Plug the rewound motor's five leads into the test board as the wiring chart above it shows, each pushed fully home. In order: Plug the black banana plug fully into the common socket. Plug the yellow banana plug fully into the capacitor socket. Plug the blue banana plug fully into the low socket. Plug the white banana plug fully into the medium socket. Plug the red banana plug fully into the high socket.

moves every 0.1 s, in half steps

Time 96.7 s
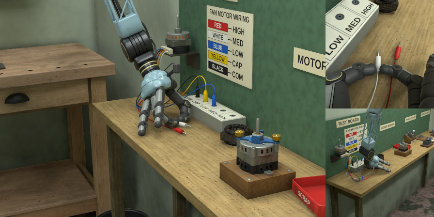C517 R503630633544576452434491426005t500481657i530615665m500510659r470625656e426473658

R499498496t500513494i500494504m500481488r500493506
R500492498i500497502r500493506
R502486500i500499500r500493506
R500482500m500480487r500492506
R500478500t500511494i500502498m500482489r500492506
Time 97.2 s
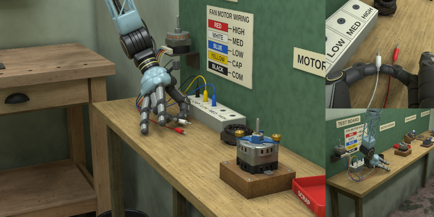C517 R503627633544576452434491425005t500482657i530603673m500510660r470616664e426470658

R500474500t500507496i500503498m500487493r500492506
R500474500t500505497m500490495r500492505
R500476500i500505497r500492505
R500486500m500491495r500492505
Ri500505497r500492505
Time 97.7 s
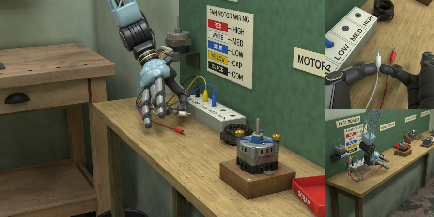C517 R503621633544576452434491425004t500482658i530606672m500510660r470604672e425465659

Rr500492504
hold
R500498500
R506492499508504499500r500497501
R514486498516508500500
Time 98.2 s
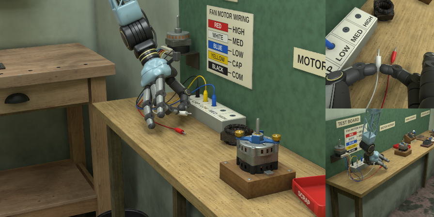C517 R504621633544577454432495426004t500482658i530608671m500510660r470596676e425464658

R521480495524512501500t500506496m500490494
R523478493530514500500
R523478495534514501500t500508495m500488493
R523478495534514501500t500509495m500486492
R525476491534516503500t500510494m500484491
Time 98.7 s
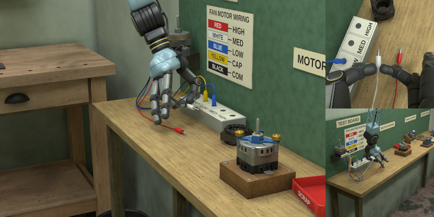C517 R510615632539588473424514437004t500482658i530608671m500510660r470595676e433452648

R525476491534516503500t500512493m500482489
R525476491536516503500t500513492m500481487
R525478491536516503500
R525480491534516505500
R527480492534514505500
